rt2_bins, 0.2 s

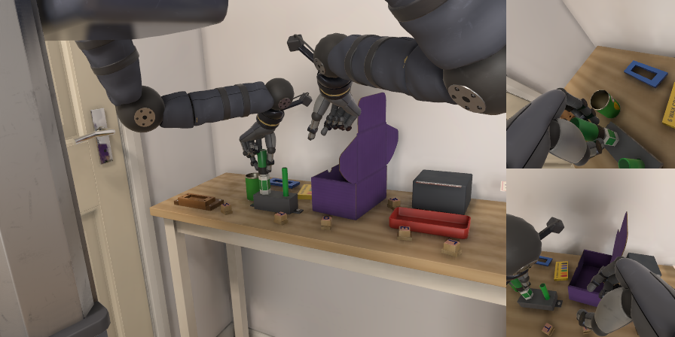R 496 47 230, 0 51 -86, 100 1 0, 19, tips 15 23 124, 16 70 125, 6 44 74, -10 41 66, -22 39 59. L 523 253 119, 1 0 -100, -18 -98 0, 22, tips 16 -26 124, 23 -62 125, 6 -64 125, -10 -42 56, -22 -42 51. Base. Camera -193 -458 389, 67 70 -26, 71 -70 -7

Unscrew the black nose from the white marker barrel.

0 128 128 128 128 128 128 205 128 128 128 128 128 128 128 128 128 128 128 128 128 128 128 128 127 128 127 127 106 187 128 131 128 128 126 128 128 126 128 128 128 128 128 128 128 128 128 128
